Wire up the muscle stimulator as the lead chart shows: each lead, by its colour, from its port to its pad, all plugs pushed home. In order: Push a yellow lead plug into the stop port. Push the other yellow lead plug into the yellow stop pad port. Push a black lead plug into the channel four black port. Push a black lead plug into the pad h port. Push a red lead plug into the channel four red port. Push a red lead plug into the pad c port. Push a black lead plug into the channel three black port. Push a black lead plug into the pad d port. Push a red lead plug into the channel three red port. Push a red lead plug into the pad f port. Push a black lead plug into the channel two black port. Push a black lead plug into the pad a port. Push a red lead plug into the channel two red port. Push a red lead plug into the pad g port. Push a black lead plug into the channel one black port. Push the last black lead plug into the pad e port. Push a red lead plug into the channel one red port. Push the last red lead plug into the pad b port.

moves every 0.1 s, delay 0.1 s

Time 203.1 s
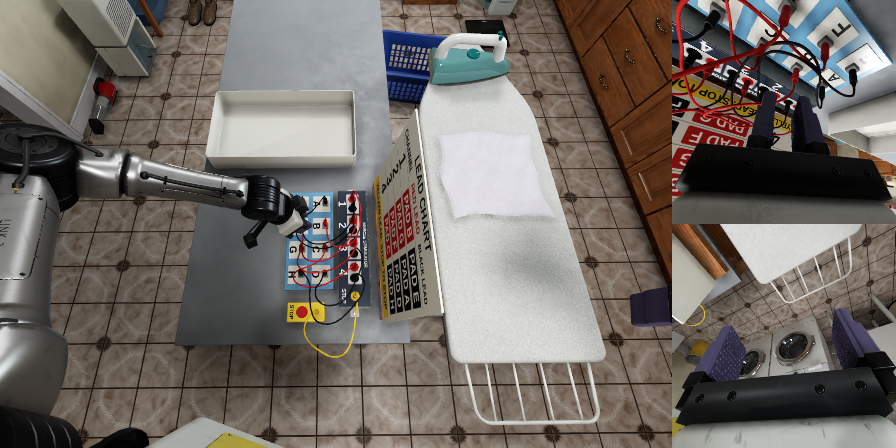C569 R608597256500600500595500470094e635527182 L482675319536593502464512593021e397588308 E517569

L480479491497523497540
L478483492500523496540
L475486492503524494540
L475490490506522493540
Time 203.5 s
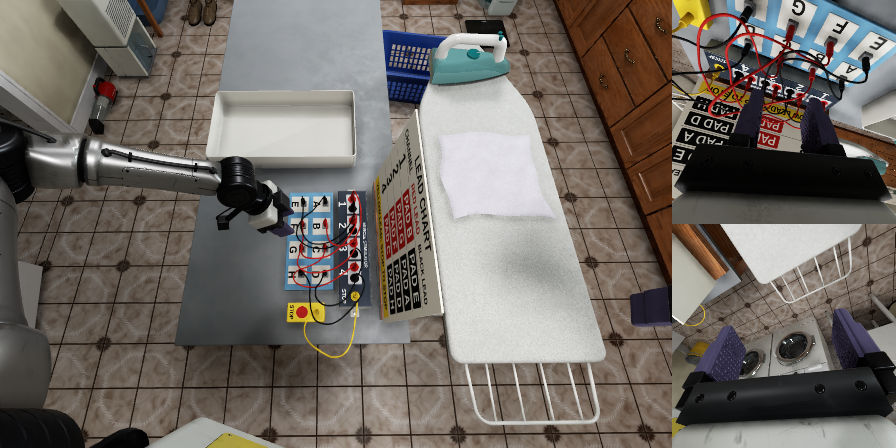C569 R608597256500600500595500470094e635527182 L472667315540591488500513599051e387581303 E517569

L477496489507518493540
L481499489507514494534
L485500491506510496500
L489500494504506498500
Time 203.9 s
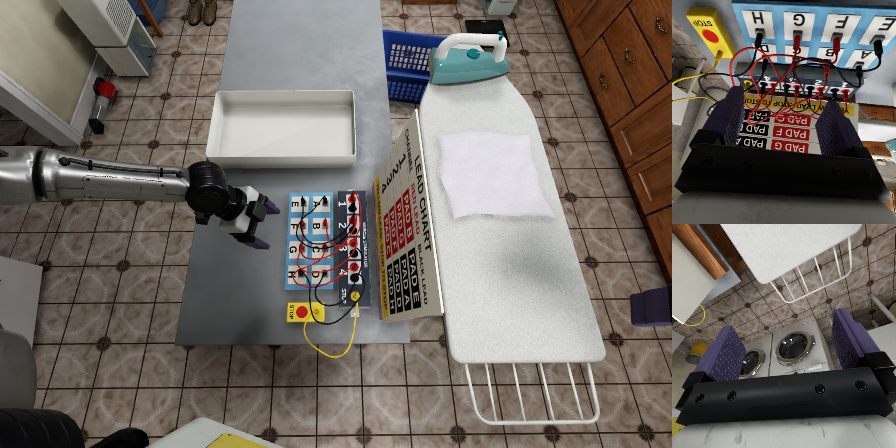C569 R608597256500600500595500470094e635527182 L463665311545589488523501597087e377580296 E517569

L493500495501503499500e493496495
L495500497e498498498
L498500499e498498499
hold
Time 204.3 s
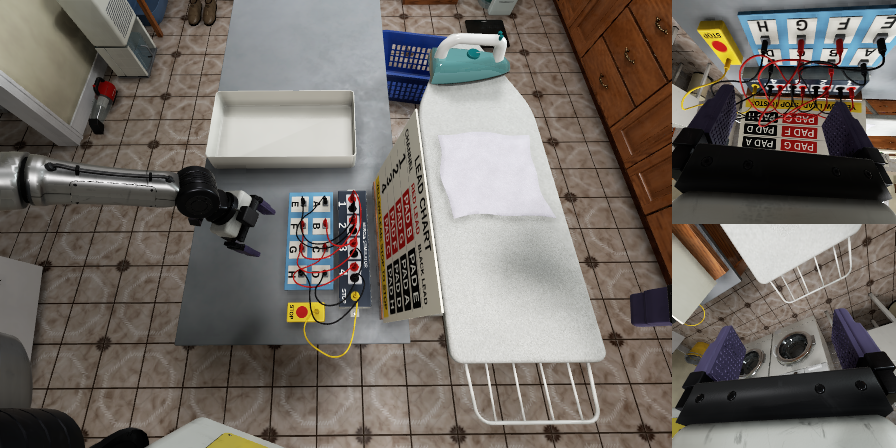C569 R608597256500600500595500470094e635527182 L461665310545588488526500597094e375579294 E517569

hold
hold
hold
hold
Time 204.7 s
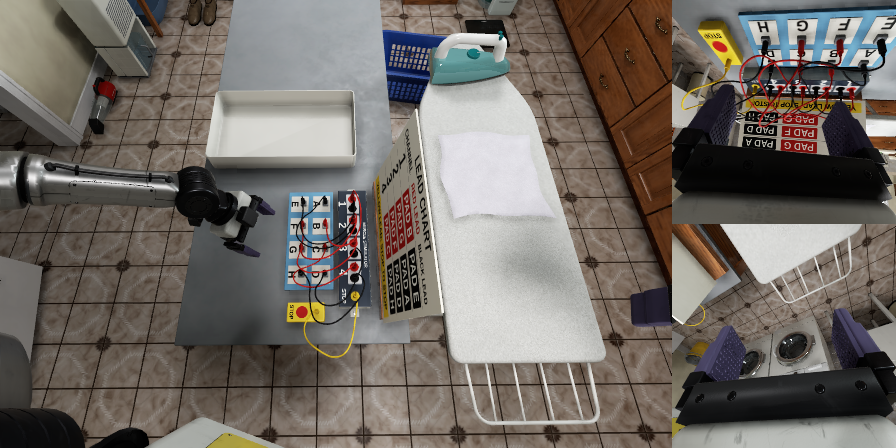C569 R608596256500600500595500470094e635527182 L461665309545588488526500597094e375579295 E517569

hold
hold
hold
hold
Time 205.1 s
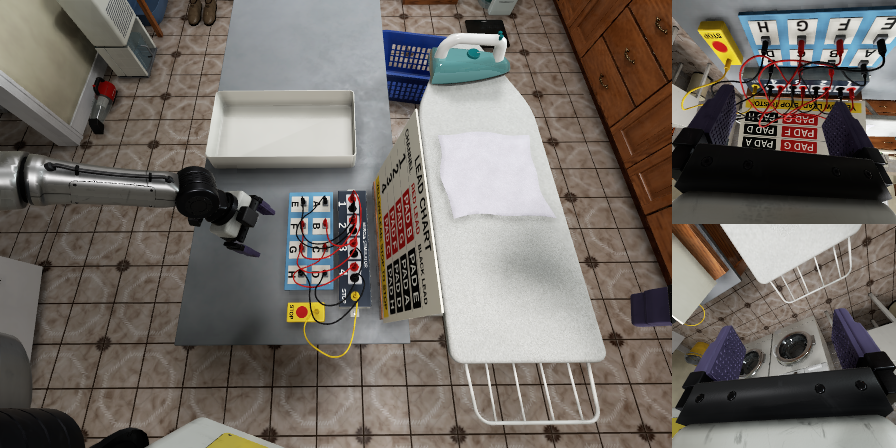C569 R608596256500600500595500470094e635527182 L461665309545588488526500597094e375579295 E517569

done
